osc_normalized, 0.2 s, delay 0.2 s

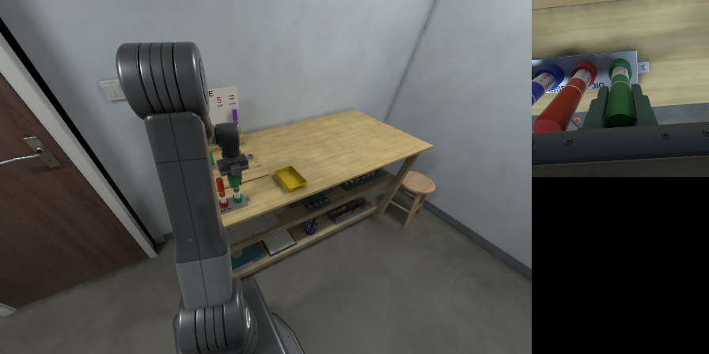R 485 -197 935, 0 0 -100, -2 -100 0, 26. Base. Camera -93 -40 1471, 68 -35 -65, -46 -89 0

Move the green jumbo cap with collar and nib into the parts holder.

[0.001, 0.015, 0.006, -0.030, 0.004, 0.000, 0.99, 0.000, 0.000, 0.000]
